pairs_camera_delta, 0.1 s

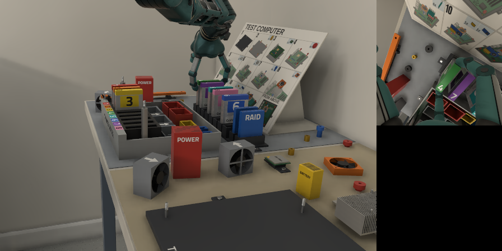R 53 -139 1155, -3 82 57, 33 54 -77, 123, tips 0 -116 131, 41 24 154, -40 23 154. Base. Camera 331, 3 -95 -32

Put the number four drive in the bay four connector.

position x=+1 y=-18 z=-6 grip=-15 thumb thumb_x=+0 thumb_y=+0 thumb_z=+1 index index_x=-19 index_y=-11 index_z=-4 middle middle_x=+19 middle_y=-11 middle_z=-4 | base forward=+0 left=+0 turn_left=+0.0
